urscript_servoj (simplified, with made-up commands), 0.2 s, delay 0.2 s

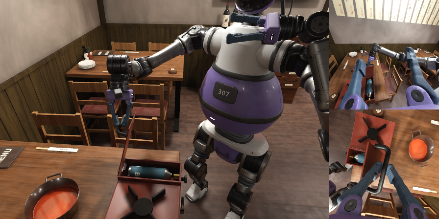R joints 63 25 -45 82 -120 93 3, 624 -151 325, 29 28 -92, 62 -78 -5, 10. L joints 61 33 -12 141 -102 70 47, 346 81 648, 44 -90 -5, -84 -43 33, 100. Torso joints 290. Camera 947 394 782, -60 -59 -55, -70 71 0
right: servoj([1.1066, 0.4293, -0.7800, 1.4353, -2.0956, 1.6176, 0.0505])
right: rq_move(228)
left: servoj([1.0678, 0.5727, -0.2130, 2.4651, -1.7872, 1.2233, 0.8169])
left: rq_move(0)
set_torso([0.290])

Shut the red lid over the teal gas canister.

right: servoj([1.0458, 0.3418, -0.9462, 1.6686, -2.3339, 1.6826, 0.2885])
right: rq_move(255)
left: servoj([0.6649, 0.5883, -0.1719, 2.4609, -1.8851, 1.0707, 0.7239])
set_torso([0.291])
